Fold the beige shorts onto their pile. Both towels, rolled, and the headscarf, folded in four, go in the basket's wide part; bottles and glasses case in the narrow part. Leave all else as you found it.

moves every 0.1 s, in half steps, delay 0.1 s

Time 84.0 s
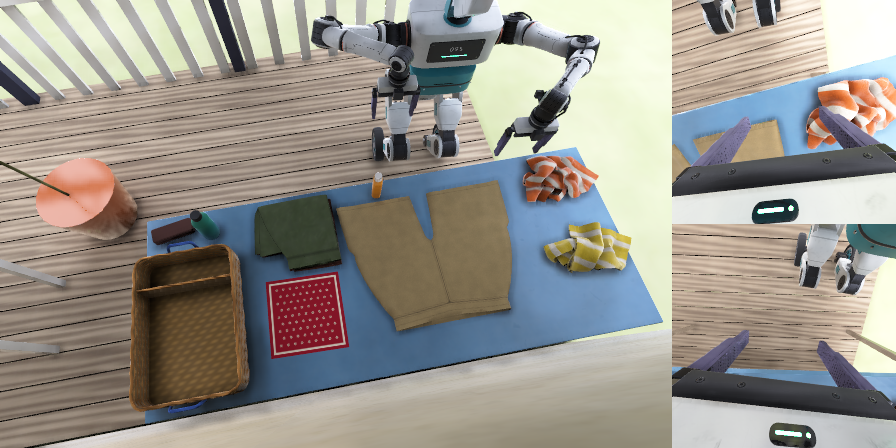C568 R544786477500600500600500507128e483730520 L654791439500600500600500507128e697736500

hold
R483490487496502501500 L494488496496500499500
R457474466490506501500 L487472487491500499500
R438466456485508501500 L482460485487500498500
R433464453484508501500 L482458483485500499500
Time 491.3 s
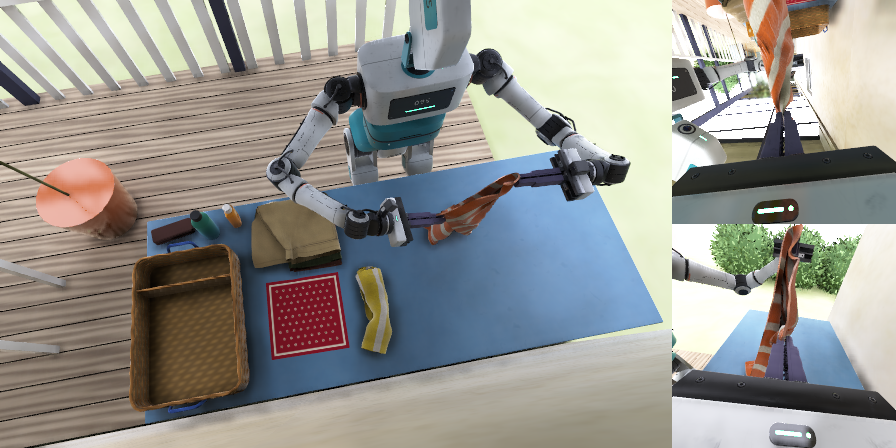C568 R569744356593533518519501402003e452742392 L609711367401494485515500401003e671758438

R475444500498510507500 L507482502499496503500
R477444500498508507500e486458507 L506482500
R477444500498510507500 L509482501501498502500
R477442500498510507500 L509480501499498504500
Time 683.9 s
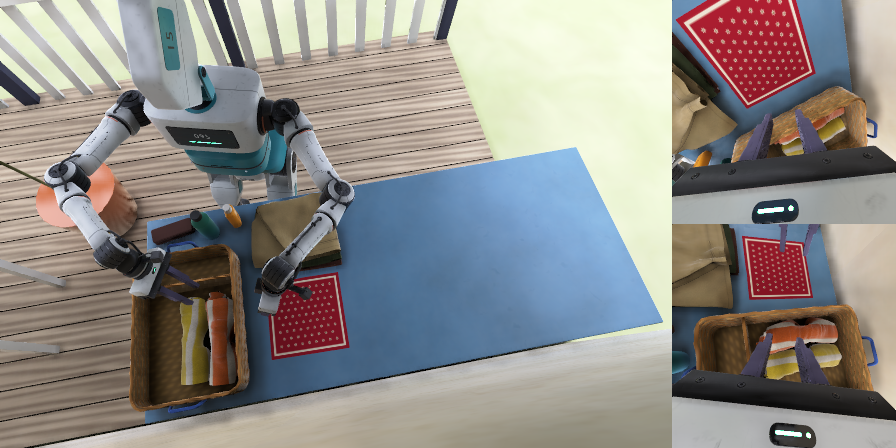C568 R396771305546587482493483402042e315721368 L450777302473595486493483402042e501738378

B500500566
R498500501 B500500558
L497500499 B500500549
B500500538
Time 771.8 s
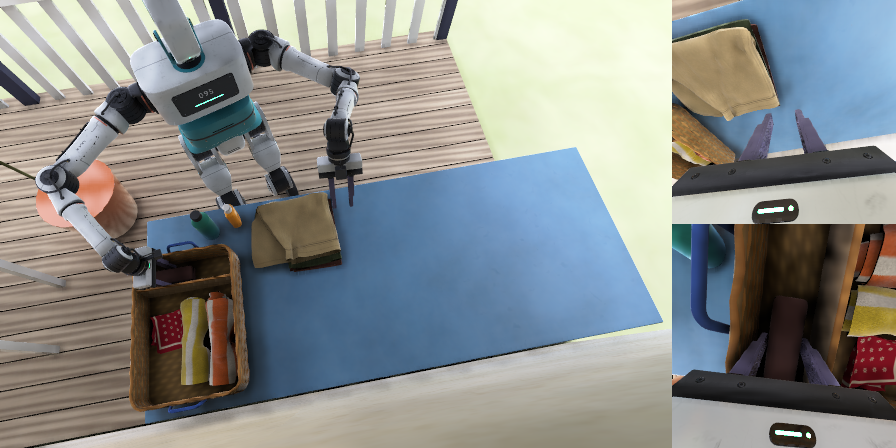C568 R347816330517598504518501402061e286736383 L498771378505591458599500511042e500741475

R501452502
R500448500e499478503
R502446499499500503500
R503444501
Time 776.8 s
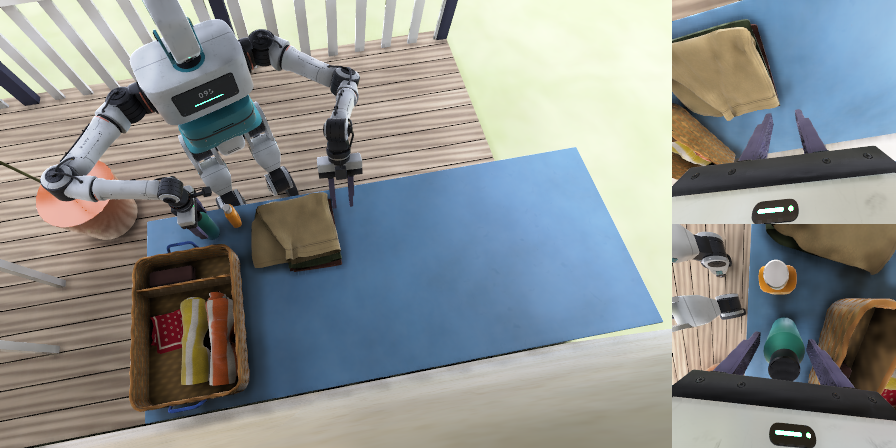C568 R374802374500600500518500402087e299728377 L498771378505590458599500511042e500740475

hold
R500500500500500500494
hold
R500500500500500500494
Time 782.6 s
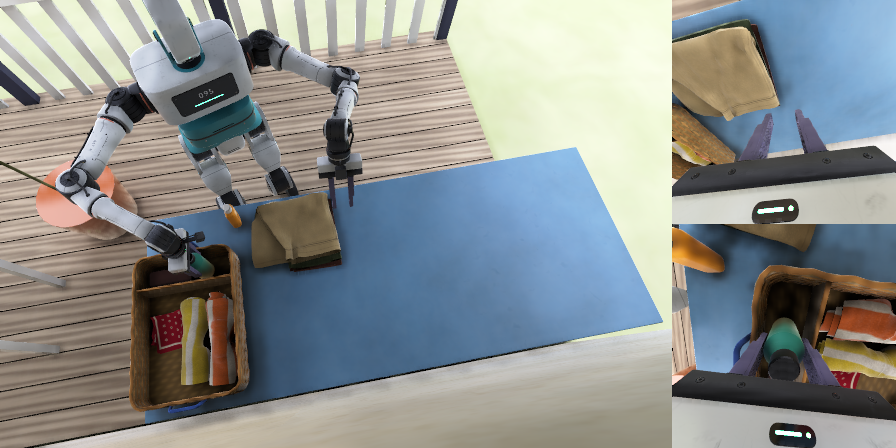C568 R375800336500600500518500402061e311728374 L498771378505591458599500511042e500741475

R500506500
R500504500
hold
hold
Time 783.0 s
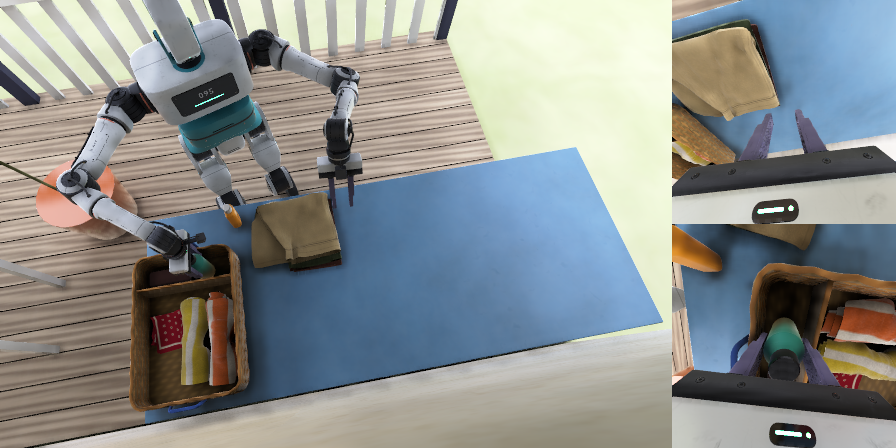C568 R375801336500600500518500402061e311729374 L498771378505590458599500511042e500740475

R500502500500500500510
R500502500500500500509
hold
hold
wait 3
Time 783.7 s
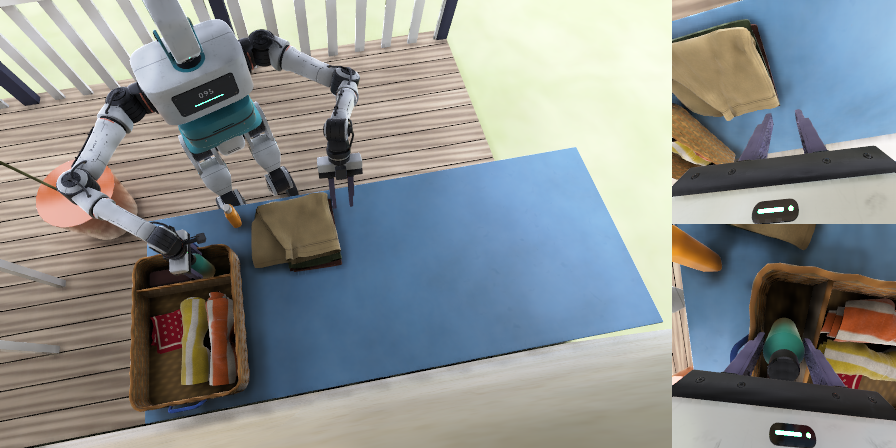C568 R375801336500600500518500402070e311729374 L498771378505590458599500511042e500740475

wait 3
R498484501
R500466500
R500458500
R500458500
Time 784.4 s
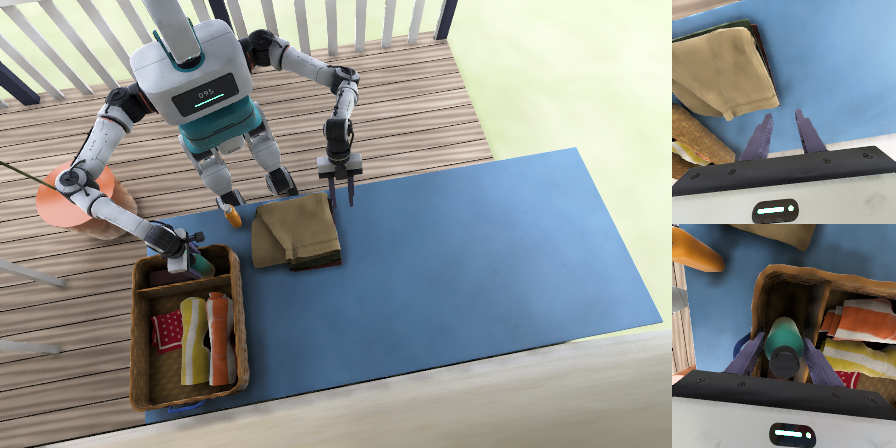C568 R375796336500600500518500402070e311726374 L498771378505590458599500511042e500740475

R503458501
R505458502
R505460502
R505460502
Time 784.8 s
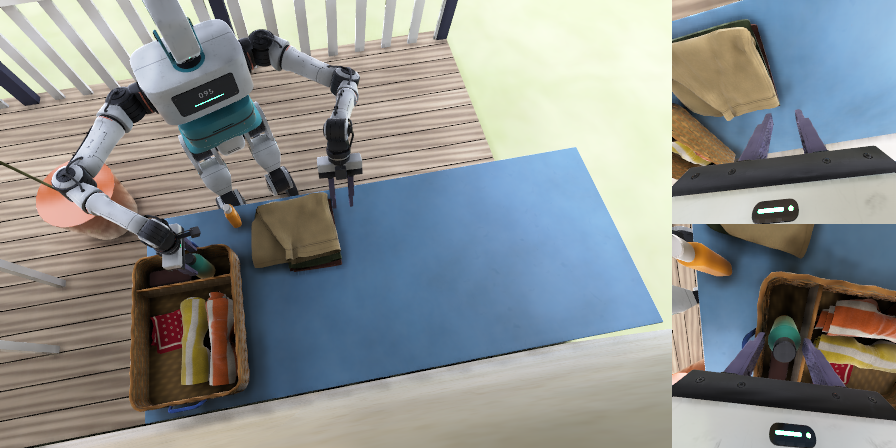C568 R376787336500600500518500402070e311723374 L498771378505590458599500511042e500740475

R504460501
R504460501
R503476501
hold
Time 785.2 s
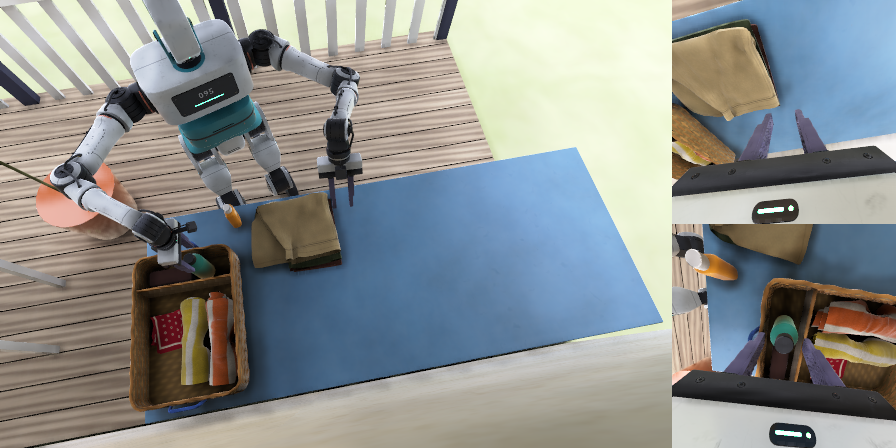C568 R377779337500600500518500402070e313720375 L498771378505590458599500511042e500740475

hold
R520494508500498500507
R540486518
R547482520500498500500
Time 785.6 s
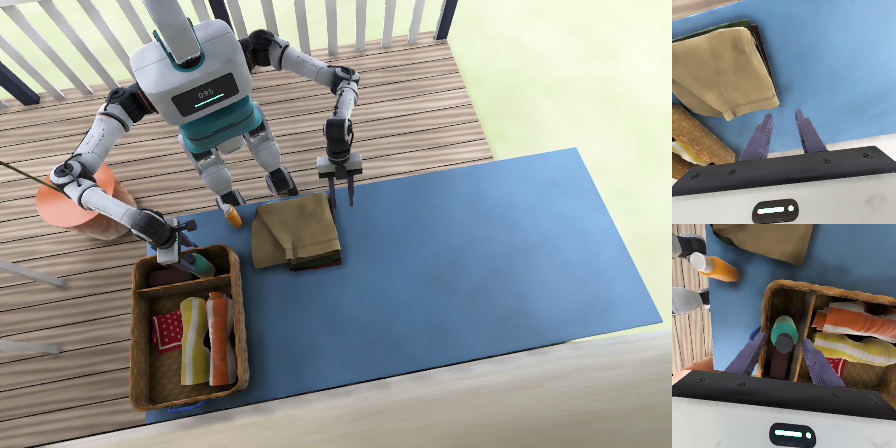C568 R380778338500600500519500402070e316719374 L498771378505591458599500511042e500740475

R544484523500498500500
R534492543500496500500
R525502566500496500500e495488504
R520506576500496500500e489490504
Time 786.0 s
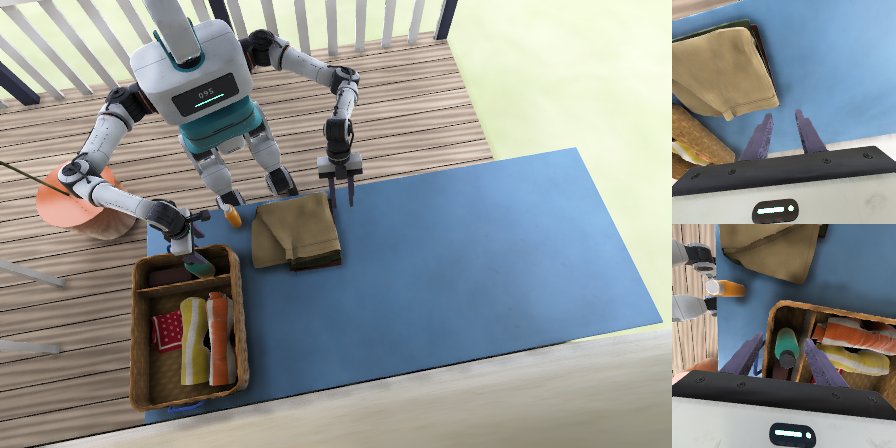C568 R388775346500600500522500402077e319717375 L498771378505591458599500511042e500741475

R520504578500496500500
R520506578502496499500
R520506576502496499500
R517512575502496499500
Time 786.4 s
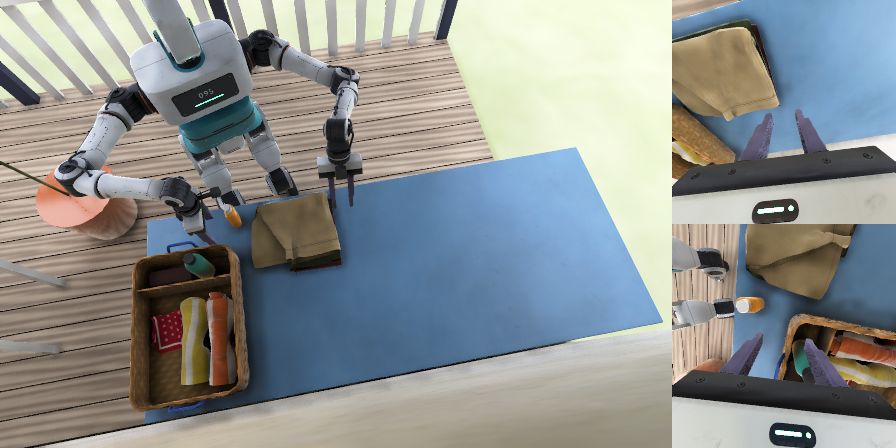C568 R392776363500600500524500403077e319716375 L498771378505590458599500511042e500741475

R516520573502494499500
R514524571
R512524566500496500500
R509530544
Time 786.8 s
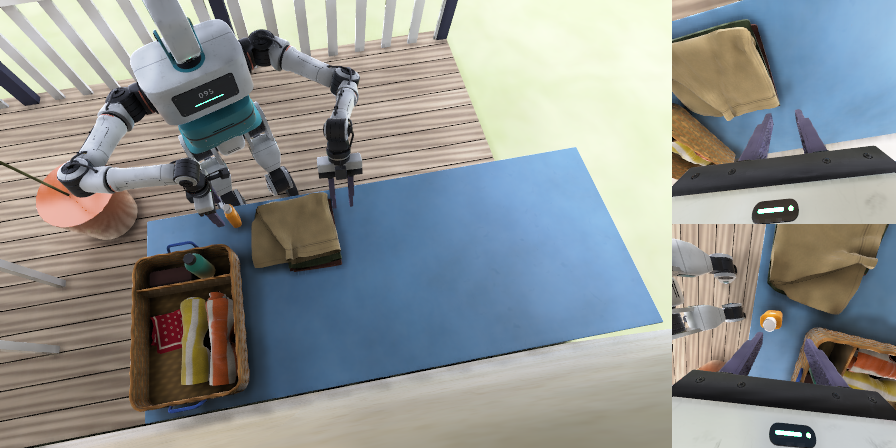C568 R396781379500600500528500404077e321717374 L498771378505591458599500511042e500741475

R505538521502498499500
R504544511
R503542509
R502524506
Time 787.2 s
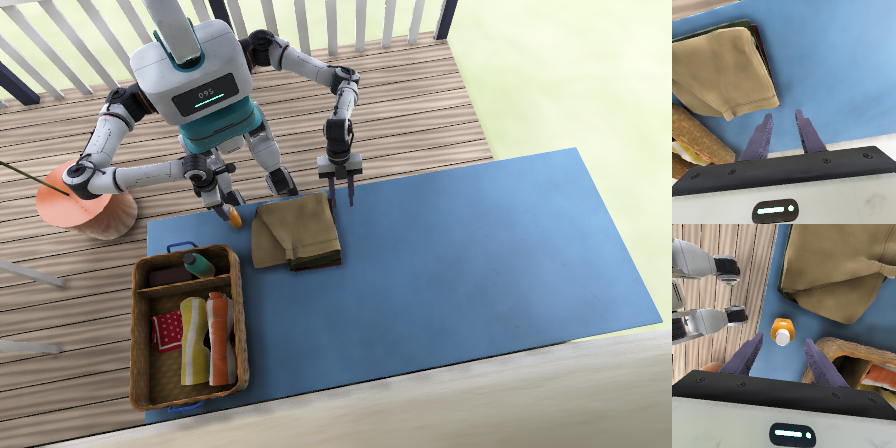C568 R397789384500600500529500404077e323721374 L498771378505591458599500511042e500741475

hold
hold
R498518501500498500500
R500538500
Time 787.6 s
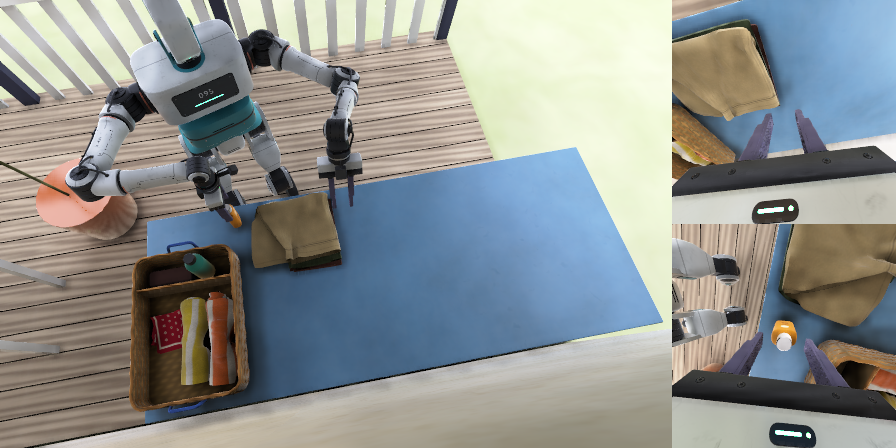C568 R397791384500600500529500404077e323722373 L498771378505590458599500511042e500741475

R500546500500498500500e501516497
R500544500500496500500e506516498
R501544502e506516498
R501542502500498500500
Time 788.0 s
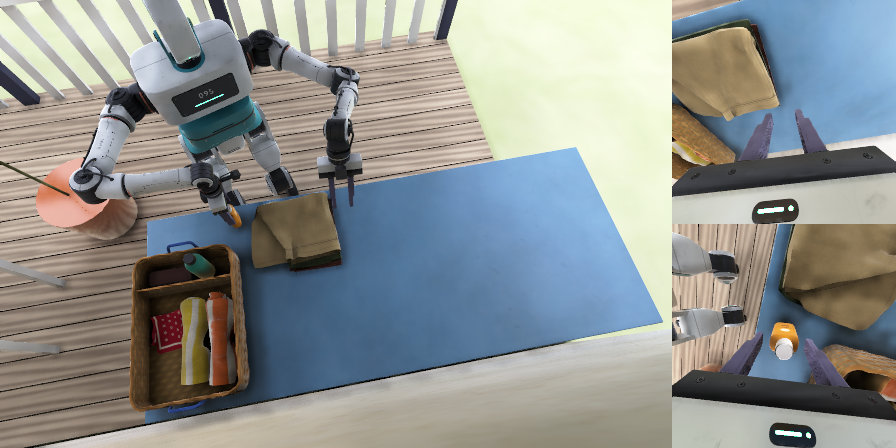C568 R397801385500600500532500405077e323726373 L498771378505590458599500511042e500740475

R500526500
hold
hold
hold
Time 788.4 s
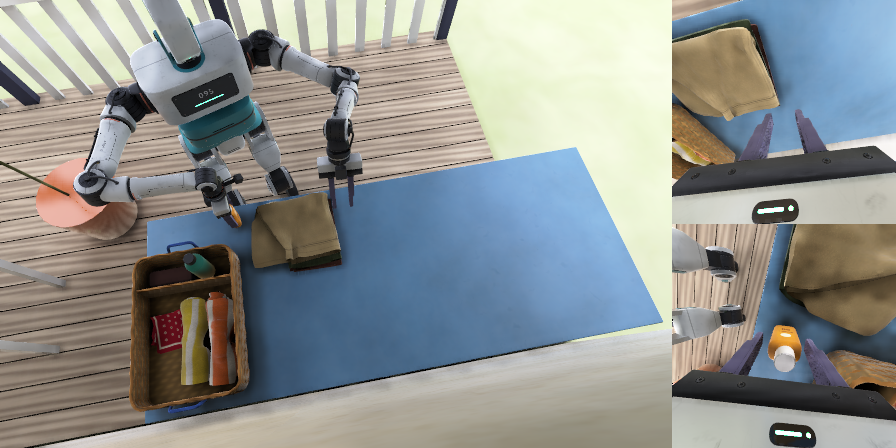C568 R397806385500600500532500405077e324727373 L498771378505590458599500511042e500741475

R500500500500500500496
hold
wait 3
R500498500500500500496
hold
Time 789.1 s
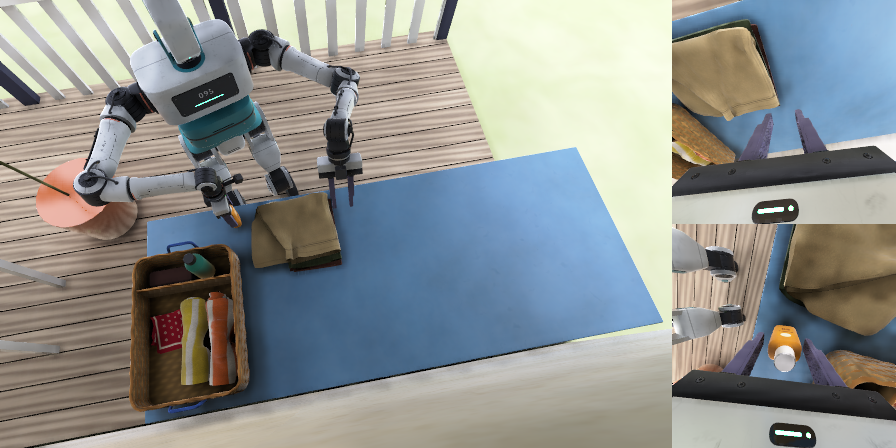C568 R397806385500600500532500405069e324727373 L498771378505590458599500511042e500741475

R500500500500500500496
hold
R500500500500500500496
R500500500
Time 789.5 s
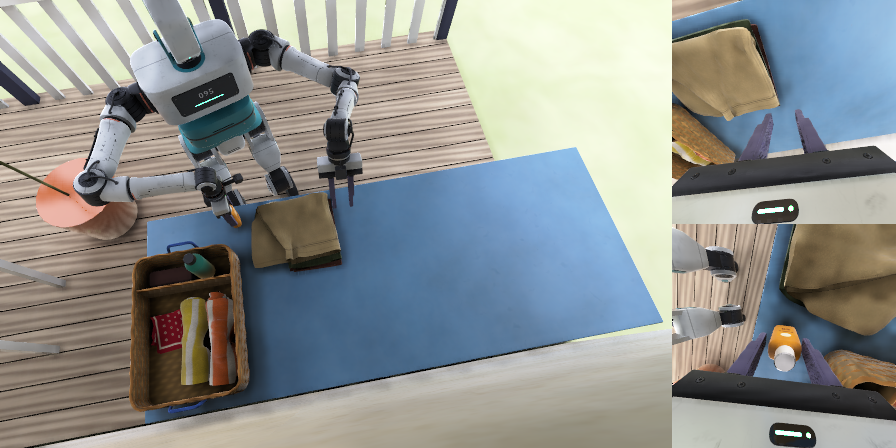C568 R397806385500600500532500405061e324727373 L498771378505590458599500511042e500741475

R500500500500500500496
hold
R500500500500500500496
hold
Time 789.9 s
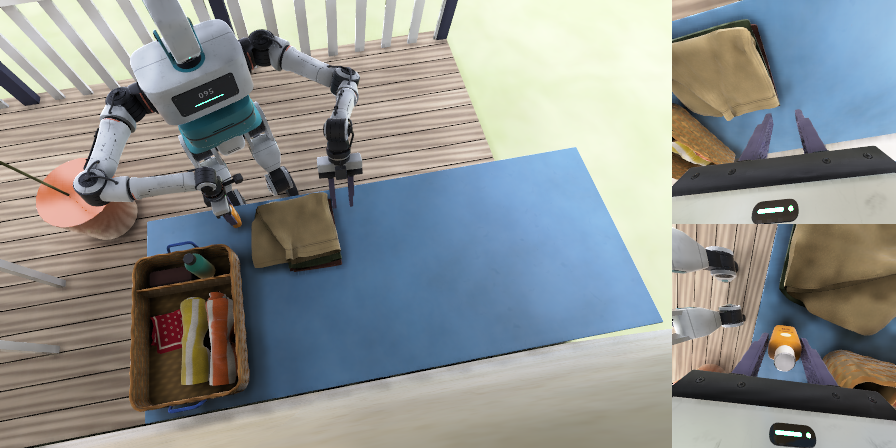C568 R397806385500600500532500405053e324727373 L498771378505590458599500511042e500741475

R500500500500500500496
hold
R500500500500500500496
hold
R500500500500500500496
hold
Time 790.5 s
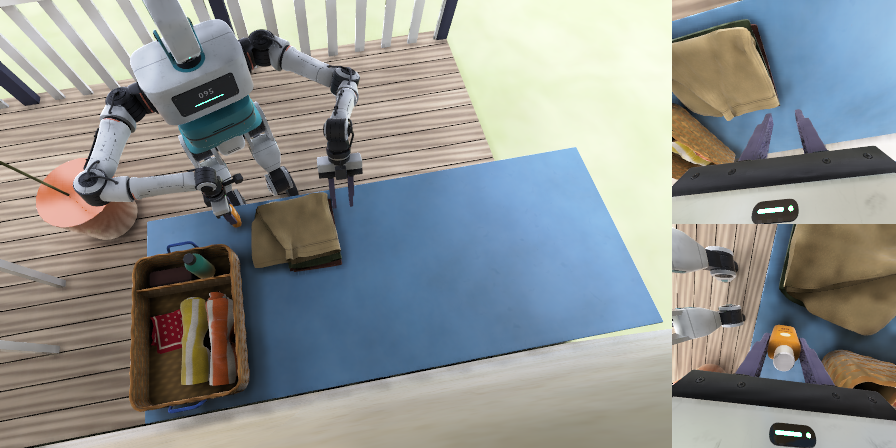C568 R397806385500600500532500405051e324727373 L498771378505590458599500511042e500741475

hold
R500474500
R499448498500502500500
R499436498
R499436496500504500500
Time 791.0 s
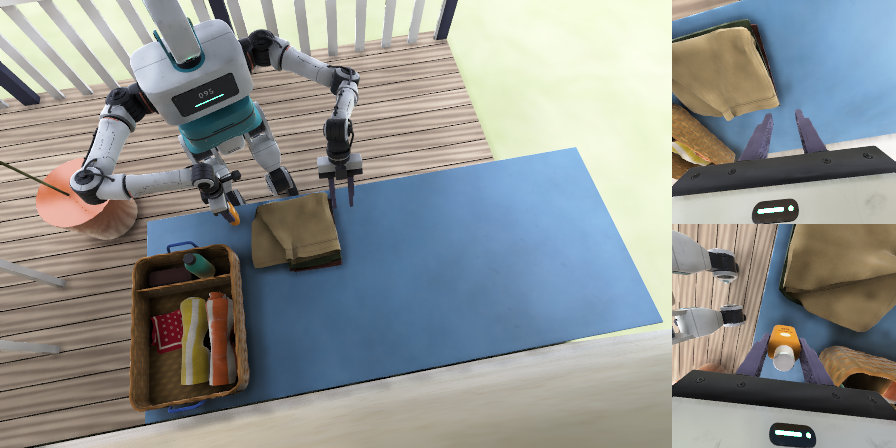C568 R397797384500600500531500405051e323723373 L498771378505590458599500511042e500741475

R499436490500504500500
R496438482500504500500
R495438479500504500500
R496440476500504500500
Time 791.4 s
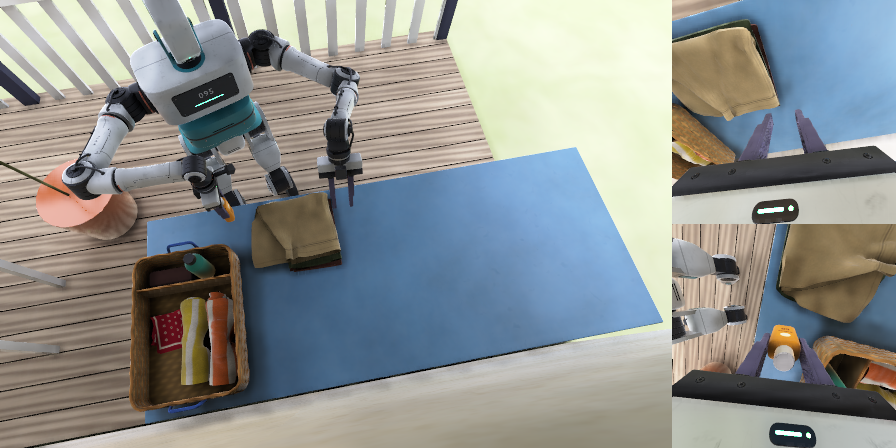C568 R396783381500600500528500404051e321718374 L498771378505590458599500511042e500741475

R495452461500504500500
R493468448500504500500
R491476442500506500500
R491478442498506501500
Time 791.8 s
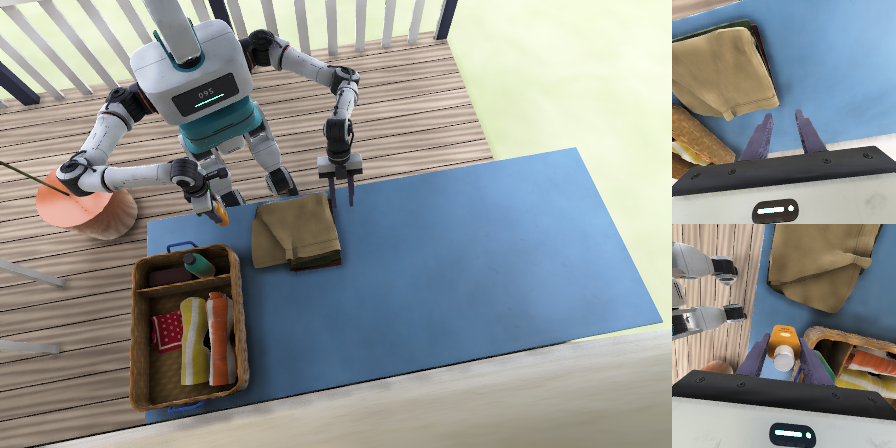C568 R395775371500600501525501403051e320716375 L498771378505590458599500511042e500741475

R493486441498504501500
R496496440
R495502442500502500500e506498500
R495502442498504501500
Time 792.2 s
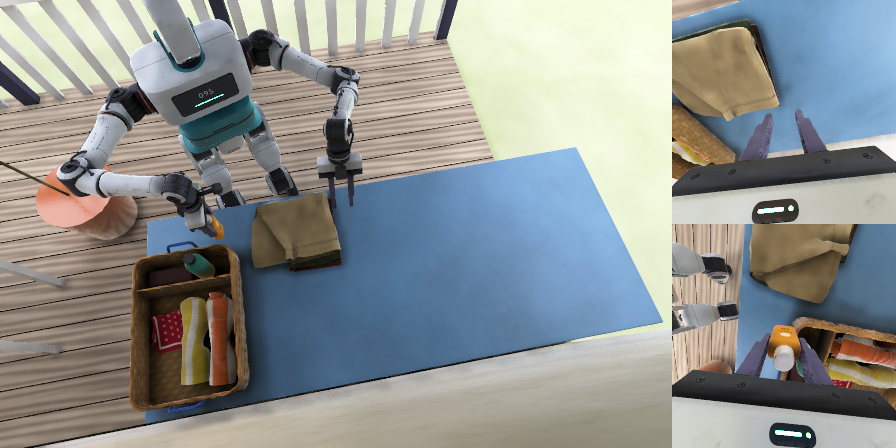C568 R393774358500600501522501403051e321716375 L498771378505590458599500511042e500740475

R495498442498504501500
R495500442
R498506450500502500500
R499512460
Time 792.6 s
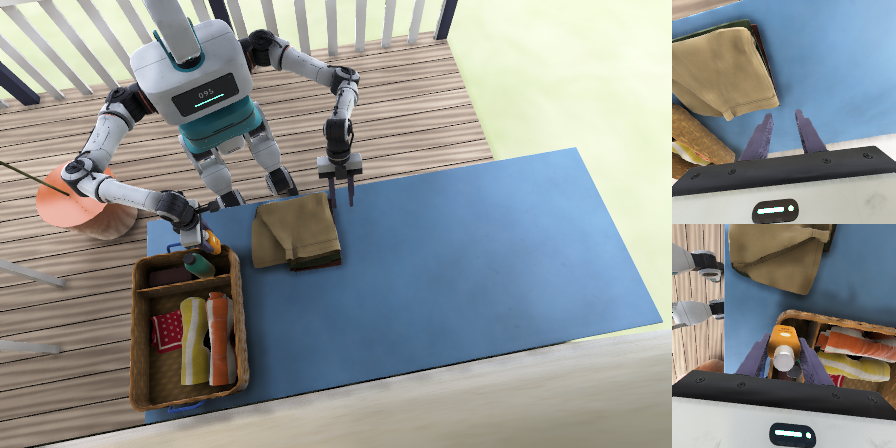C568 R392774346500600501520501402051e324717374 L498771378505590458599500511042e500740475

R498514463497502499500
R499512466497504499500
R499508479
hold
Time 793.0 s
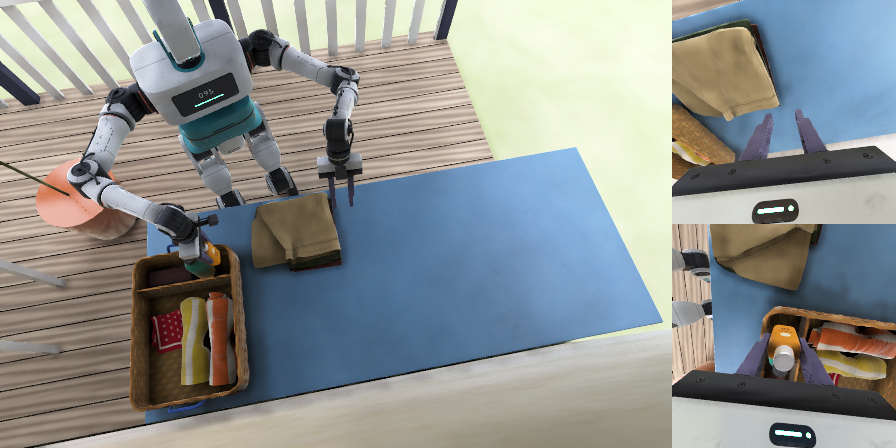C568 R392777339500600500518500402051e326718374 L498771378505591458599500511042e500740475

hold
hold
R500520500
R498544501
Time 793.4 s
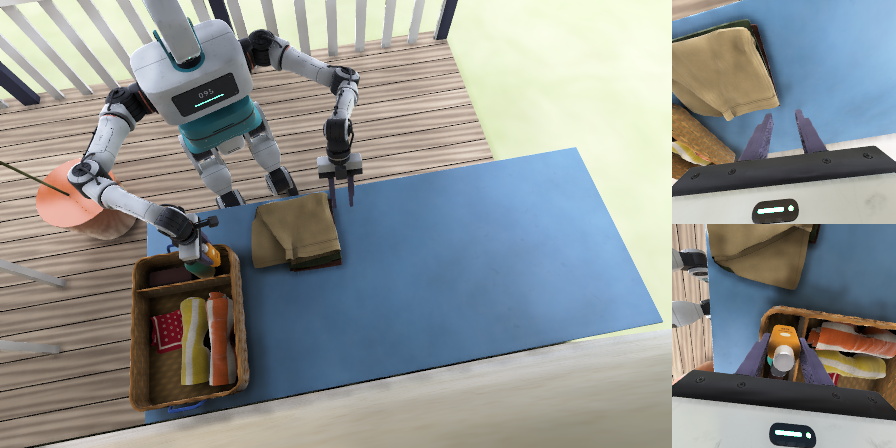C568 R392779339500600500518500402051e326719374 L498771378505590458599500511042e500740475

R496556499
R497554499
R498552501
R498552501
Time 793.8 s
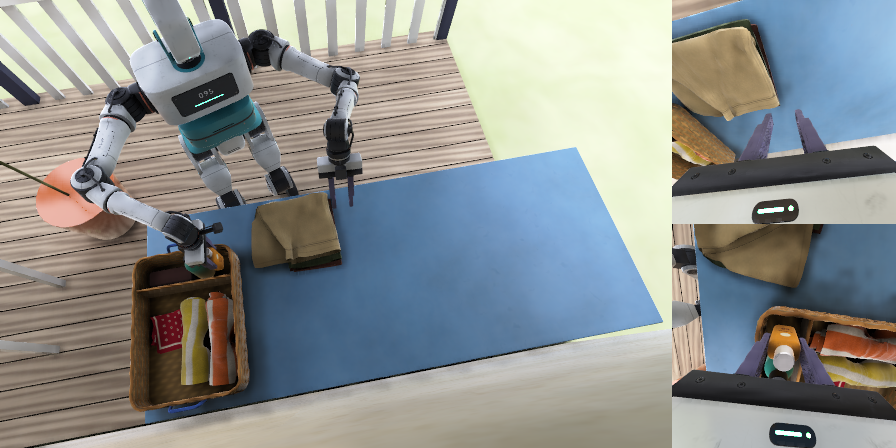C568 R392791339500600500518500402051e325725373 L498771378505590458599500511042e500740475

R498554501
R498550501
R497530499
hold
